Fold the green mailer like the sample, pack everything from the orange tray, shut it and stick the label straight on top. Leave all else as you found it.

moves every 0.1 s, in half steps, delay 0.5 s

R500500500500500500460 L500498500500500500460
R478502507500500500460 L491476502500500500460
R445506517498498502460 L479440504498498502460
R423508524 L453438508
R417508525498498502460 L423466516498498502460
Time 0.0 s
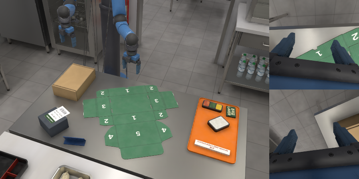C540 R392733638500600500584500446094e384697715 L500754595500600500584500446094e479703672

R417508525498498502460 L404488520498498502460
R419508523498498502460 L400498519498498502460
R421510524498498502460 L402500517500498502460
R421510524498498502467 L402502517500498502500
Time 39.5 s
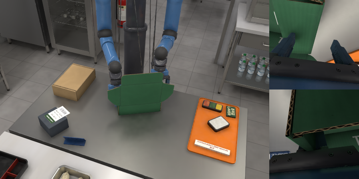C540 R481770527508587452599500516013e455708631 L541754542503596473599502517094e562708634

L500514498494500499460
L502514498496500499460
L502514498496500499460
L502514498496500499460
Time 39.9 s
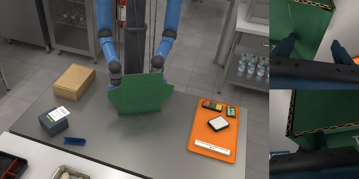C540 R481770527508587452599500516013e455708631 L541766539506594468599499517085e562708634

L502510500498500500460
L504506501500500498460
L510506502501500496469
hold
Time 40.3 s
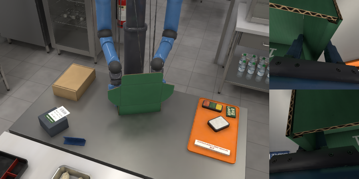C540 R481770527508587452599500516013e455708631 L541769538506593464599500517054e562708635

hold
hold
hold
L499506494486498497497
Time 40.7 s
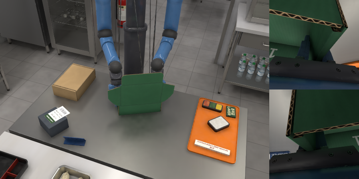C540 R481770527508587452599500516013e455708631 L541770538504593462599502517016e563708636

L501506488473498494500
L500516490479500495500
L499528496490500498508
L498536498
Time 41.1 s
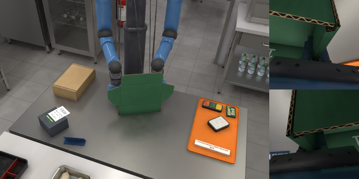C540 R481770527508587452599500516013e455708631 L542770538506593463599500516013e563708635

L500538498
L500538498
hold
L500526498
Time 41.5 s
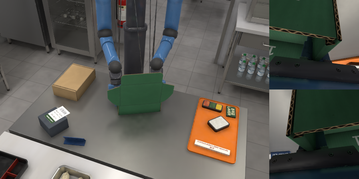C540 R481770527508587452599500515013e455708631 L542770537508587452599500516015e564708639

L501516496
L501506496
L499498496
L499496496
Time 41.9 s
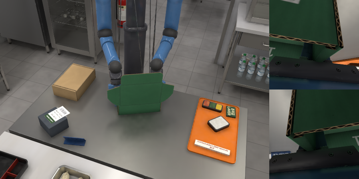C540 R481770527507587452599500515013e456708631 L541771537508588453599500516014e564708638

hold
R500502498498500500500
hold
R500502500500500500517 L498500498496500499516
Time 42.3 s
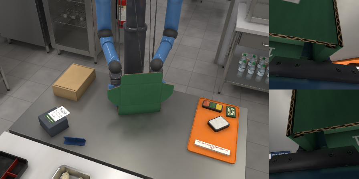C540 R481770527508587451599500516013e455708632 L542770537508588453599500517015e564708639

hold
hold
hold
hold
hold
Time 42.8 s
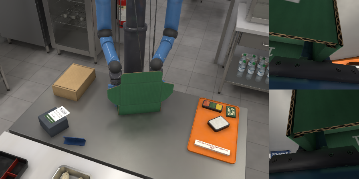C540 R481770527508587451599500516013e455708632 L542770537509587452599500517014e564708639

R500504498
hold
hold
R498462510 L498460510
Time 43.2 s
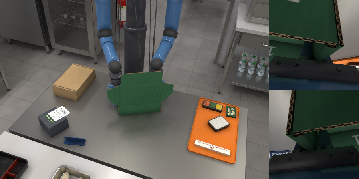C540 R481770527508587451599500516030e455708632 L541770536508587451599500517030e564708639

R495420521500500500504 L498418520500500500540
R492402529506500501500 L498402526498502500540
R485408532512500503500 L506404528498504500540
R459428536514500503500 L533416526500504500540
R430452540514500503500 L561432520500506500540
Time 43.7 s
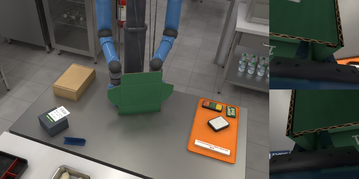C540 R481764528508587451599500516030e455708633 L541764538509587451599500517030e564708640

R415472541514500503500 L578446517500506498539
R409482542514502503500 L584454516500506498500
R405484543514502503500 L588456517500506500500
R405484543514500503500 L590456518500506500500
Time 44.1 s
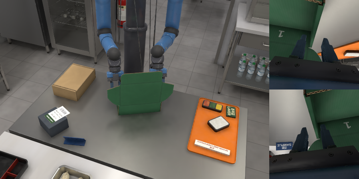C540 R474746536507591458599500516034e454707637 L546744543507587450599500514063e566707646

R407486543514500503500 L588458517500506498500
R413486540514500503500 L588458517500506498500
R443492524 L589458515500506500500
R480498508 L591458516500506500500
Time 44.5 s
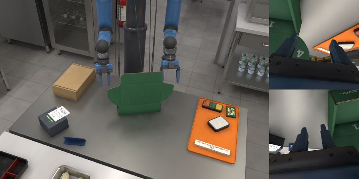C540 R455741545506594467599499516034e457707641 L565734547504586450600500508094e564707652

L591458516500506498500
L591458516500506498500
L590458518500506498500
L582460516502506500500
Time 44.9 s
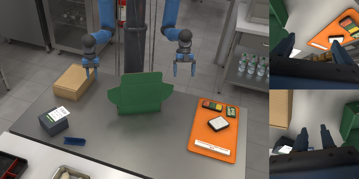C540 R441739552505596474599499516034e460707640 L582726550502586450600500504094e560707650

L549476509502504500500
L516492501
L500500500
hold
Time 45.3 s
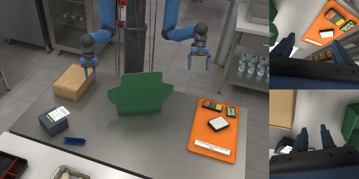C540 R440739552505596474599500516034e460707640 L602716553500586449600499498094e563708639

hold
hold
B502504498
B506515491
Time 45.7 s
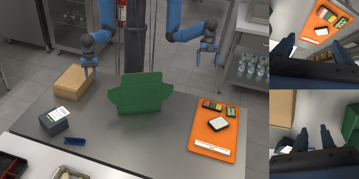C540 R440739552504596474599500516034e460707640 L609713554498587450600500496094e567708634

B511530482
B516542475
B518547473
B517544475
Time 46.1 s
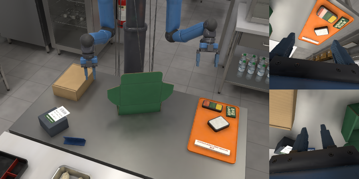C540 R440739552505596474599499516034e460707640 L609713554499587450600499496094e567708634

B513534480
B507519488
hold
hold
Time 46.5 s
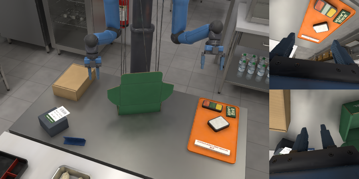C540 R450739552503596474600499509034e476707638 L618713543495587450599499490094e583708625

hold
L500498502
hold
hold
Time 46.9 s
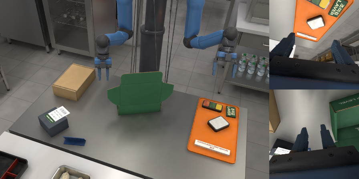C540 R458739551501597474600500505034e487707637 L625714535493587451599500486094e592708619

hold
hold
hold
hold
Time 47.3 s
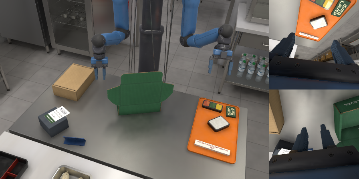C540 R456739552502596474600500505034e485707637 L624713536493587450599499486094e591708620

L524514491507514495500 B500500500
L554532479514528491500
L564540471516532491500
L560542470515532489500
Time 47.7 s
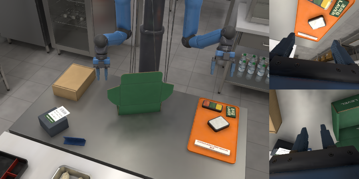C540 R457739552502596474600500505034e486707637 L624713535493587451599500486094e592708619

L550540470515532489500
L541540470515532489500
L532542464515532487500
L525546458515532487500
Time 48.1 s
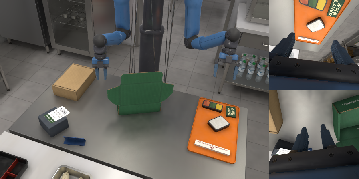C540 R457739552502596474600500505034e486707637 L635720531490591461594496466094e598706611

L515550452515532489500
L502550451515532489500
L488546452515532489500
L475542454515532489500
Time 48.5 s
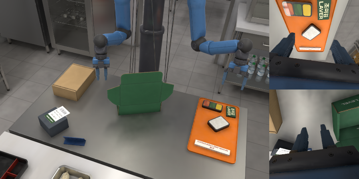C540 R457739552502596474600500505034e486707637 L642728524489596472584494446094e606703600

L465538455515532487500
L458536456515530489500
L456540449510524492500
L456542447508516493500
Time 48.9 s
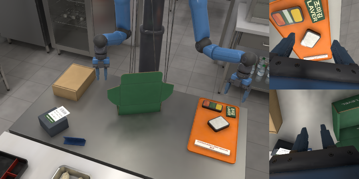C540 R457739551502596474600500505034e486707637 L643739513492599486567495426094e609699589

L472526467503508497500
L490506490
hold
hold
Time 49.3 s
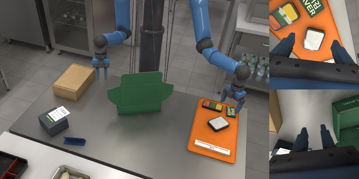C540 R457739552502596474600500505034e486707637 L634748503498600498548499412094e606694578

L502498502500500500500
L498504500
L483528492
L468552485500498500500
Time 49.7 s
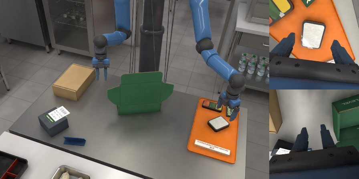C540 R457739552502596474600500505034e486707637 L630752499500600500545500411094e605692575

L472566488
L483568494
L494556499
L500540500
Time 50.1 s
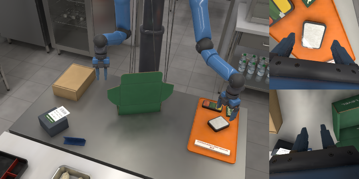C540 R457739552502596474600500505034e486707637 L628756498500600500545500411094e605692574

L500526500
L500514500
hold
hold
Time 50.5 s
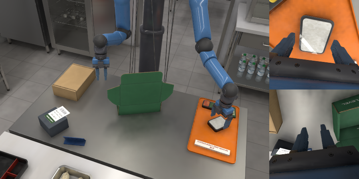C540 R457739552502596474600500505034e486707637 L625770497500600500546500411094e604689571

L500500502500500500497
L500500502
hold
hold
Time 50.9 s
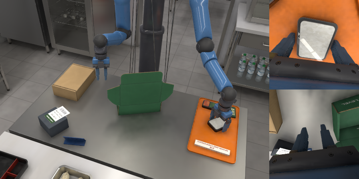C540 R457739552502596474600500505034e486707637 L625773496500600500546500411094e604688570

hold
L500498500500500500497
hold
L500500500500500500497
hold
L500500500500500500497
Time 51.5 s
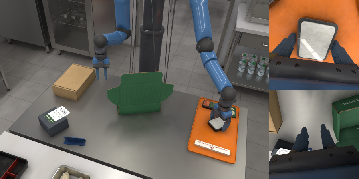C540 R457739552502596474600500505034e486707637 L625773497500600500546500411091e604689570

hold
L500498500500500500497
hold
L500498500500500500497
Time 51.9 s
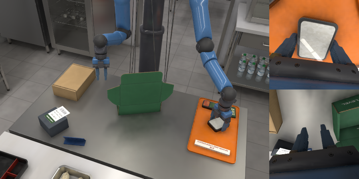C540 R457739552502596474600500505034e486707637 L625773497500600500546500411085e604688570

hold
hold
hold
hold
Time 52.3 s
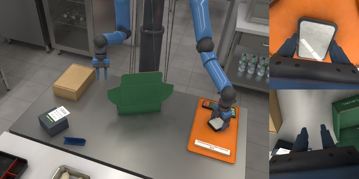C540 R457739552502596474600500505034e486707637 L625773497500600500546500411080e604688570

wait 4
L500452500
L500408500500498500500
L500394502500494500500
L494400509500488500500
L478420528500478500500
L458450552502470500500
L442476569502468500500
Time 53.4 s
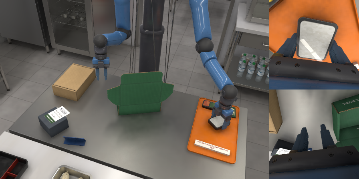C540 R457739551502596474600500505034e486707637 L625760496500600500547500412080e603691572

L434492576500468500500
L430498577500468500500
L428500576502466500500
L425500574502466500500
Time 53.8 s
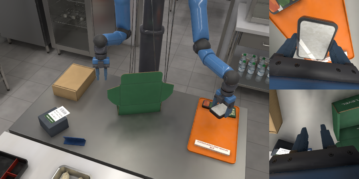C540 R457739552502596474600500505034e486707637 L620746502500600500559500419080e600696580

L423500569500468502500
L420500564500468502500
L415500563502468500500
L412498556502468500500
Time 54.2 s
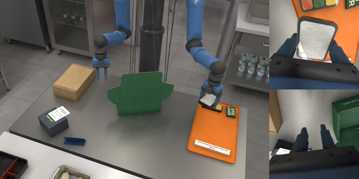C540 R457739552502596474600500505034e486707637 L605745519500600500577499436080e593703596

L409498550500468500500
L407500543500468502500
L404500536502466502500
L402500528502466502500
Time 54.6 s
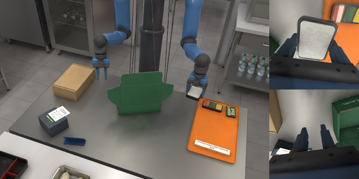C540 R457739552502596474600500505034e486707637 L588745534500600500590500457080e589707611

L398500519500468500500
L396498508500468500500
L396498498500468502500
L396498488500472502500
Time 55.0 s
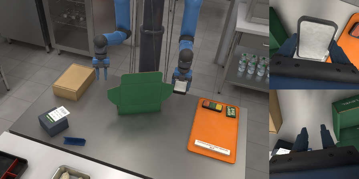C540 R457739552502596474600500505034e486707637 L565745544500600500599500484080e587708618

L396500479500478502500
L400498472502486502500
L408498470
L443498479
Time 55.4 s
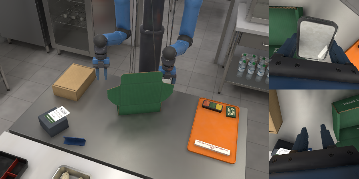C540 R457739552502596474600500505034e486707637 L543745546501600500600499508080e583707614

L479498491
hold
hold
hold
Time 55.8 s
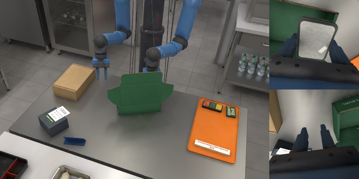C540 R457739552502596474600500505034e486707637 L524745541500600501599500516080e572704602

hold
hold
L498500500
hold
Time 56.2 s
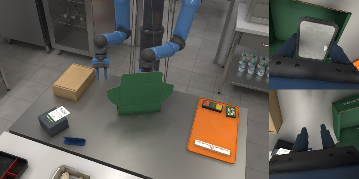C540 R457739552502596474600500505034e486707637 L522745540500600500599500516080e571703601

hold
hold
L503540495498500500500
L503584488
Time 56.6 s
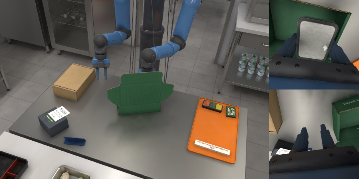C540 R457739552502596474600500505034e486707637 L521745540500600500599500516080e571703601

L504602493
L501596496500502500500
L500572500
L500542500
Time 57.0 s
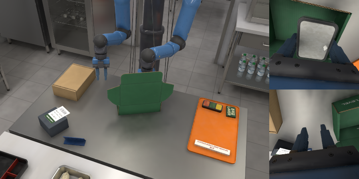C540 R457739552502596474600500505034e486707637 L522752539500600500599500516080e571703601

L500522502
L502512502
L502506500
L500502500500500500513
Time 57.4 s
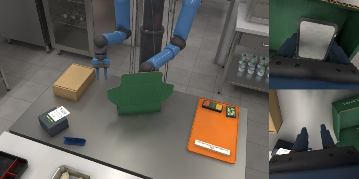C540 R457739551502596474600500505034e486707637 L522769538500600500599500515080e571703601

hold
hold
hold
hold
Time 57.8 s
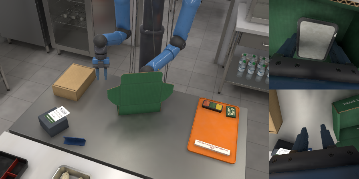C540 R457739552502596474600500505034e486707637 L522773538500600500599500515080e571703601

hold
hold
hold
L500456500
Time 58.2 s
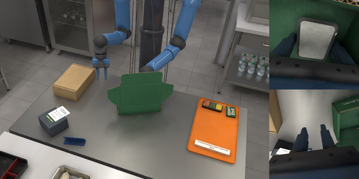C540 R457739552502596474600500505034e486707637 L522773538500600500599500515093e571703601

L500412500500500500497
L502396502
L509400506500502500500
L533424517500506500497
L561452530500510498500
L583480532500510498497
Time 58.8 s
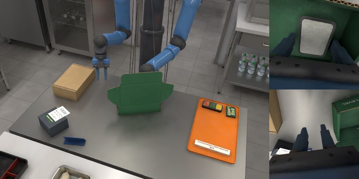C540 R457739552502596474600500505034e486707637 L522763538500600500599500515093e571703601

L596498529500510500500
L604504523500510500497
L604504512500510498500
L602506504500510498497
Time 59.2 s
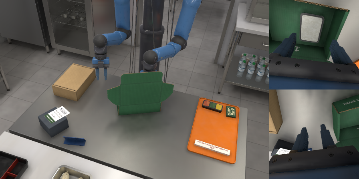C540 R457739552502596474600499505034e486707637 L529747542500600499599500511088e575705605

L602506500500510498500
L603506496500510498500
L602504492500510498500
L603504490500510498500
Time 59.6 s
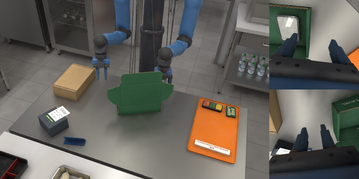C540 R457739552502596474600500505034e486707637 L551747546500600499600500503082e585707616

L603506488500510500500
L602506483500510500500
L602504481500510498500
L603504479498510498500
